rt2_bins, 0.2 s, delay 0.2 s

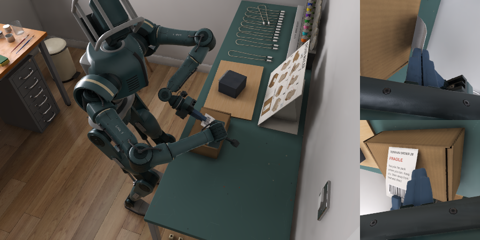R 499 -71 132, -17 53 -83, 0 -84 -54, 0. L 423 -1 144, 88 -2 -47, 47 -1 88, 0. Base. Camera 697 -909 1220, -26 61 -75, 94 34 -5

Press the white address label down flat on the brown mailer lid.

0 125 148 123 128 128 127 254 122 128 116 128 128 128 255 128 128 128
